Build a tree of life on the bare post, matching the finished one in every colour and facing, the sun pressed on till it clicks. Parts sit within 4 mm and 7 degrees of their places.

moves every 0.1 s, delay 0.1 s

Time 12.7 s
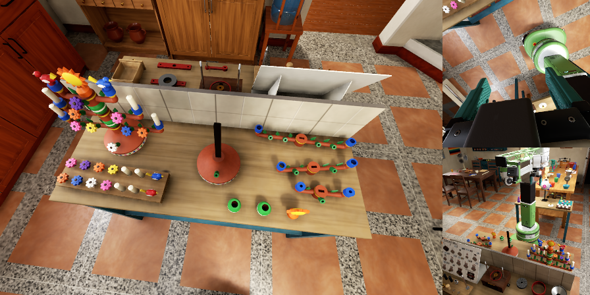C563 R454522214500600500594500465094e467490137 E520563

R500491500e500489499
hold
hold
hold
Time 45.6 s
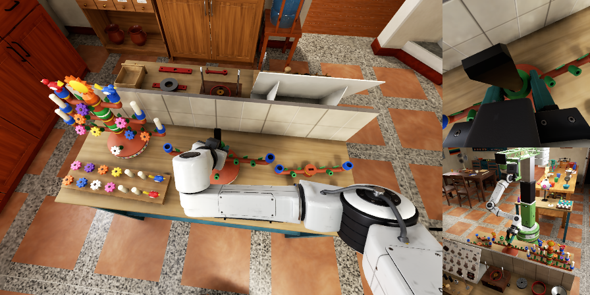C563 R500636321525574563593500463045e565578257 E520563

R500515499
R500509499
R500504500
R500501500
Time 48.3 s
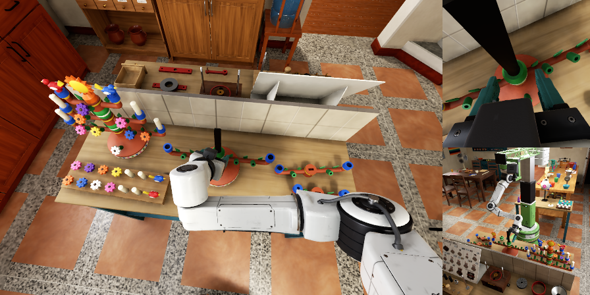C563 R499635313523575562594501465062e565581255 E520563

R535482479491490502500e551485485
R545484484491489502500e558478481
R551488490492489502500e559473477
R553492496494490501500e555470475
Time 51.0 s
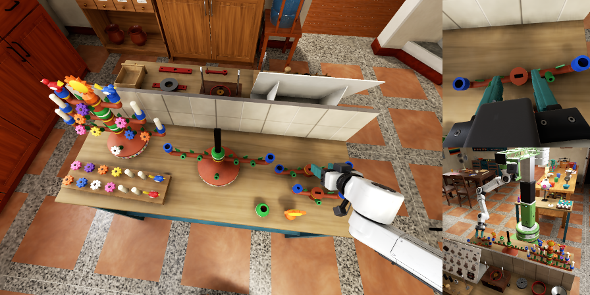C563 R590649308497577564600500504050e620561203 E520563

hold
R499507502
R499515505
R499522508
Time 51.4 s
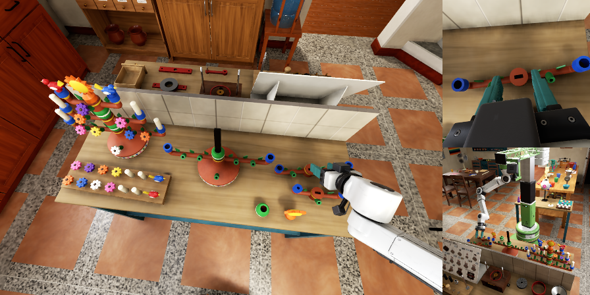C563 R590650309497577564600500504050e620562204 E520563

R500523509
R500521508
R500518506
R499516505
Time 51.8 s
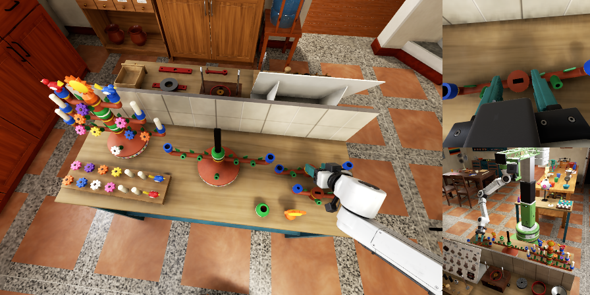C563 R590659313497577564600501504050e615569207 E520563

R499514505
R500511505
R500508503
R500504501
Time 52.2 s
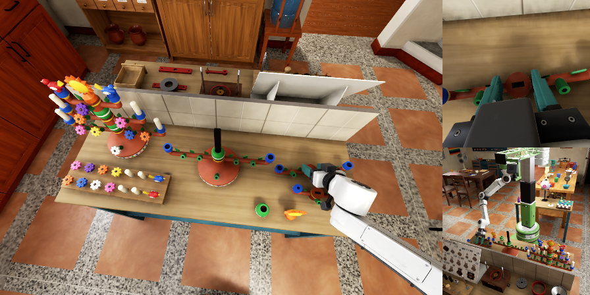C563 R590665315497577564600501504050e611574209 E520563

hold
R500500500
R501500500500500500481
hold
hold
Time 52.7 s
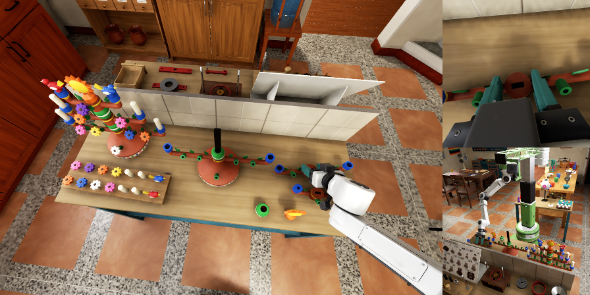C563 R590666315497577564600500504050e610575209 E520563

hold
hold
hold
hold
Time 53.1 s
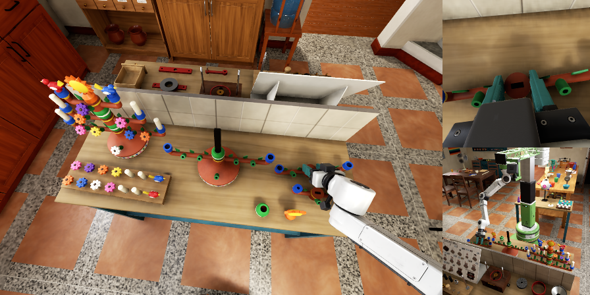C563 R590666315497577564600500504044e610575209 E520563

hold
R500498500
R500493500
R500486501e509485505
R504479506499500500500e513476512
R508472512497501499500e515469518
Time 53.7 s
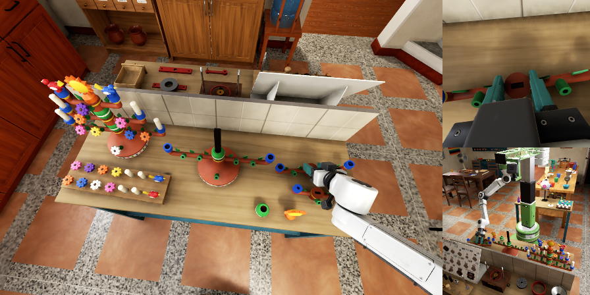C563 R590663315497577564600500504044e612572210 E520563

R505463518497502500500e515463524
R498455521498503500500e513458527
R489451521499504500500
R480451518499504500500
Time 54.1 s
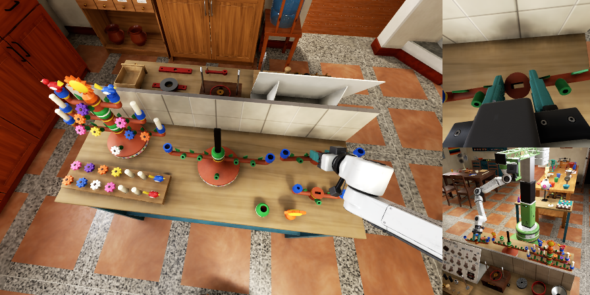C563 R591647323499579561600500500044e618558219 E520563

R473453515500504500500
R469454513500503500500e500473521
R466456510501503500500e497477522
R464458509501503500500e495481521
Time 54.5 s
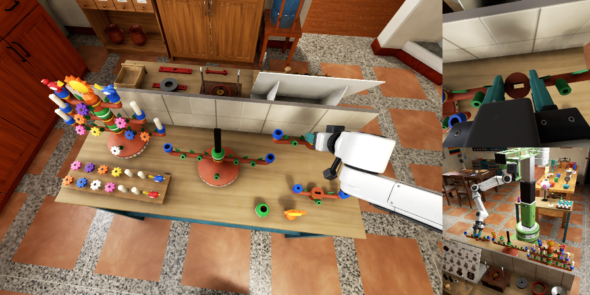C563 R580627329503579561600500495044e619545228 E520563

R461461506501503500500e493485521
R459461505502503500500e491486522
R457463504502503500500e488486525
R456465502502502500500
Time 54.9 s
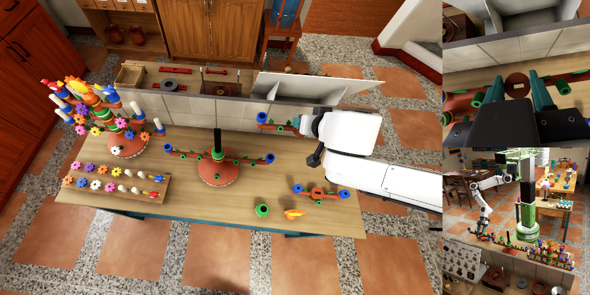C563 R563611331506578562600500490044e616538236 E520563

R454468500501502500500
R453469499501502500500e481491528
R451471498501501500500e478489530
R450473496502501500500e475492530
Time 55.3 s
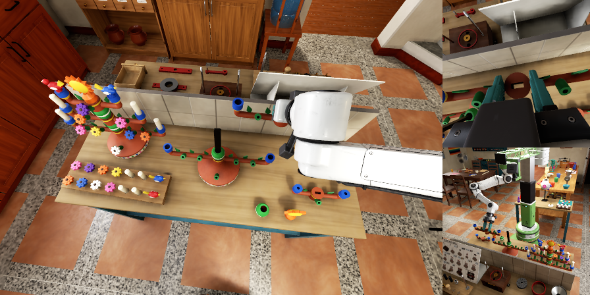C563 R544598332508577563599500487044e610534248 E520563

R449476493e471496530
R448480491e468496530
R448484490e466497529
R447489488501499500500e463500528
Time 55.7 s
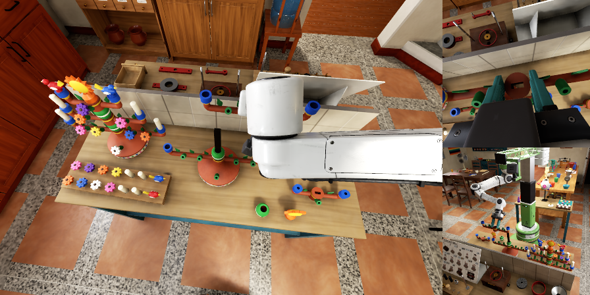C563 R523589329509576564599500486044e598531260 E520563

R449497485500498500500
R453505483
R467511486499499500500
R482513491
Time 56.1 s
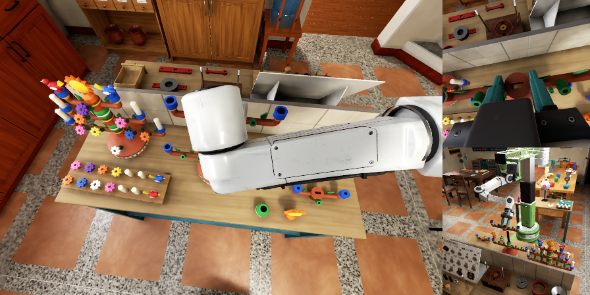C563 R502589323508576564599500488044e583533270 E520563

R494509496e494504502
hold
R500499500
hold
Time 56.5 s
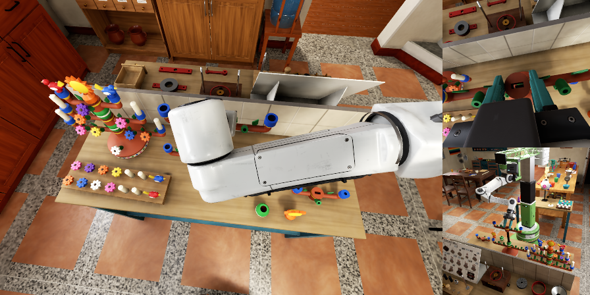C563 R500593321508577564599500488044e579536272 E520563

hold
R500501500501500500500
R500504499502500500500
R500507499
R500507499
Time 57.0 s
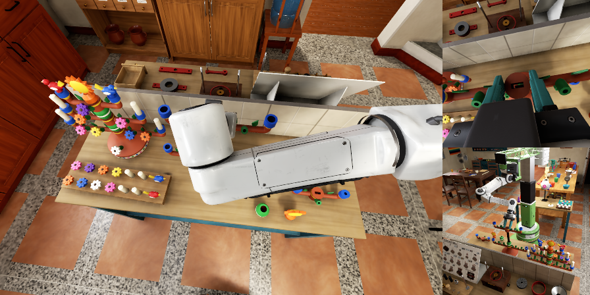C563 R500594321508576565599500488044e579537272 E520563

R500507500
R500506500
R500503500
hold
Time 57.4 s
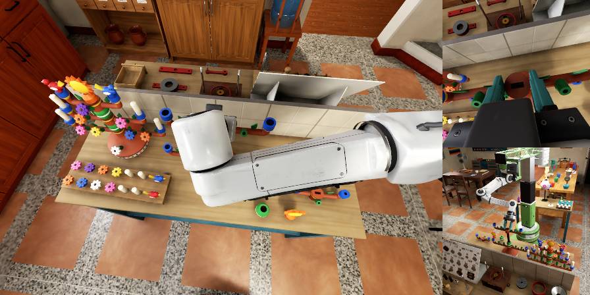C563 R500597321508576565599500488044e578539272 E520563

R500499499
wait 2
R500499500
R500500500
R500506500
R500513500e499507499
R500522499e497510499
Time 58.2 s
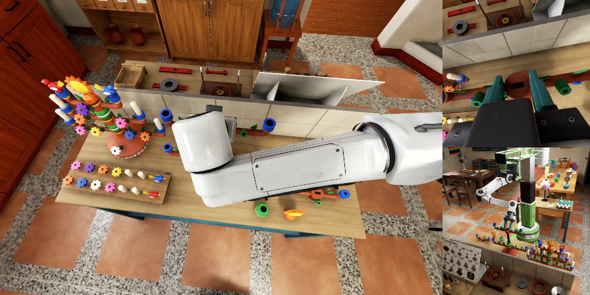C563 R500598321508576565599500488044e578540271 E520563

R500528499501500500500e497513498
R499534500e496519496
R499538500e495522495
R500538499e495521495
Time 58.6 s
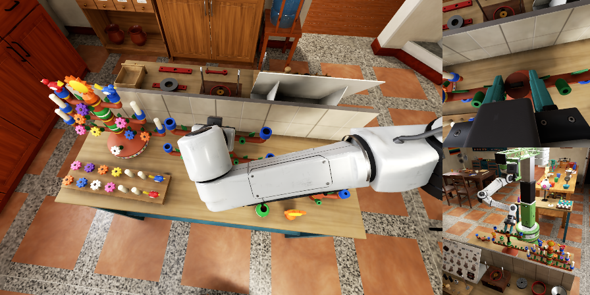C563 R500610321508575566599500488044e577546270 E520563

R500534499e495518495
R500525499e496514496
R500516500e497510497
R500510499e499505499
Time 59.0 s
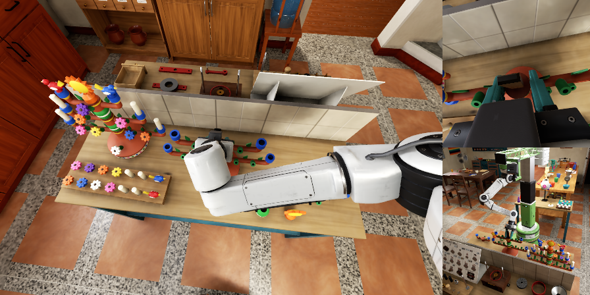C563 R500624321508575566599500488044e574554268 E520563

R500506499
hold
hold
R500500500500500500510
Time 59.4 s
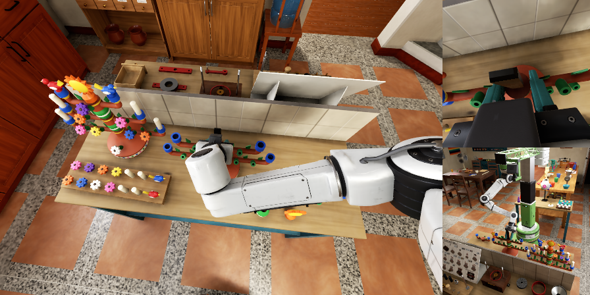C563 R500627321508575566599500488044e574555268 E520563

R500500500500500500507
hold
hold
R500499499
R499491497
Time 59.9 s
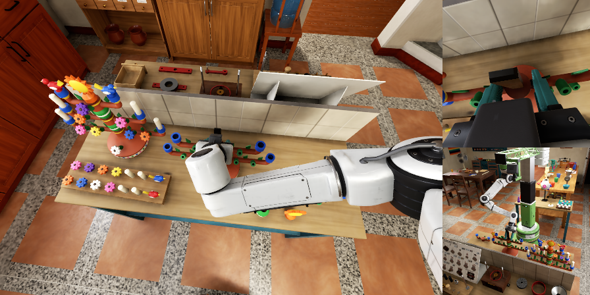C563 R500627321508575566599500488051e574555268 E520563

R499482494
R499476492e505489502
R500477490500501500512e504488503
R500485487500504500500
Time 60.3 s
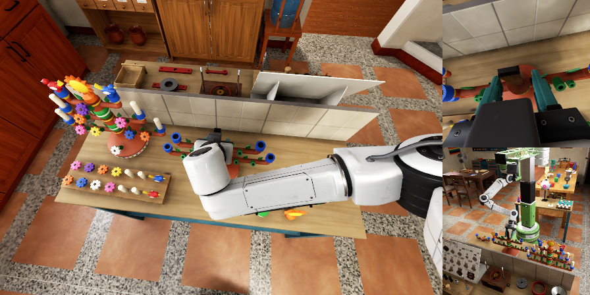C563 R499621319507575566599501488051e575553268 E520563

R501497481499507500500
R504510470497511501500
R509520461496515501500e494526490
R516528461496517501500e497529486
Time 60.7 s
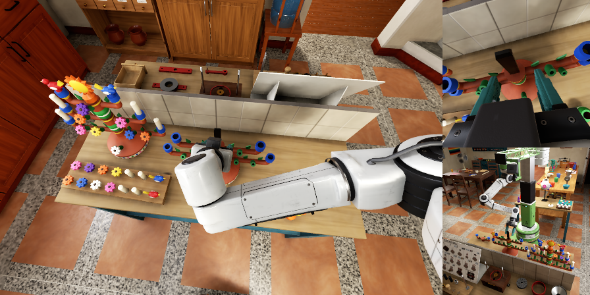C563 R500619311513576563598501479063e575556268 E520563

R521532465496518501500e502529482
R527534471496518501500e507528478
R529533476496518501500e510525477
R530532478497519501500e510523477
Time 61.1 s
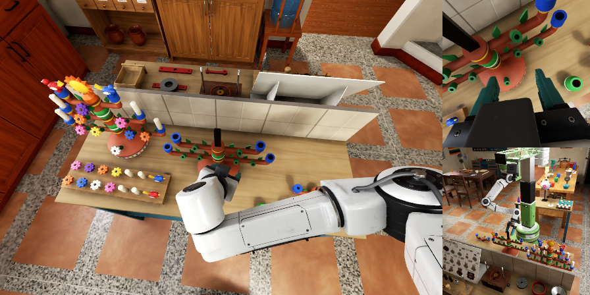C563 R508632296526580554589501455063e576568260 E520563

R529530478498519501500e509522477
R527527476499519501500e508521476
R526526475500519500500e507521475
R524525474500518500500e505520475
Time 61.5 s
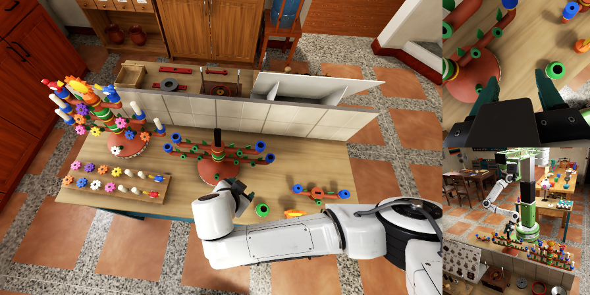C563 R520645287538582542574500433063e580577251 E520563

R522523474500518500500e504519476
R518520475500518499500e501518478
R514516479500517499500e499516480
R509511486500513500500e498511485
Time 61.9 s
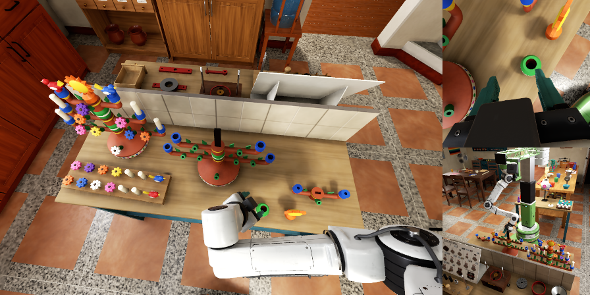C563 R529654276548582531554500416063e581585241 E520563

R506506492499509500500e499507491
hold
R501501499500501500500
hold
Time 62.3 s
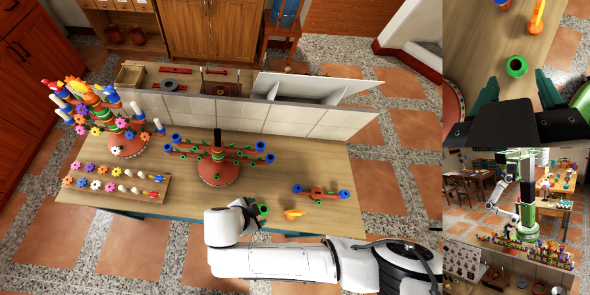C563 R532658272552582523541500409063e581588236 E520563

hold
R499499500
R502503501
R508512503
R512518505
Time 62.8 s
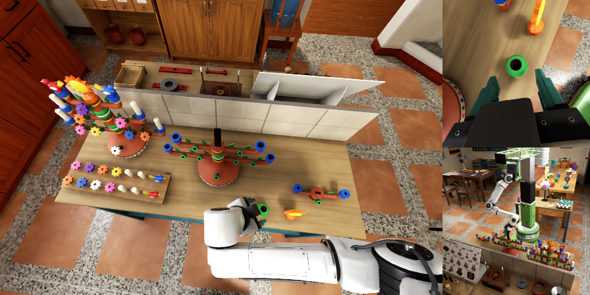C563 R532658272552582524542500409063e581588236 E520563

R513519505
R512518505e502505489
R511517505e501508487
R509515504e500506490
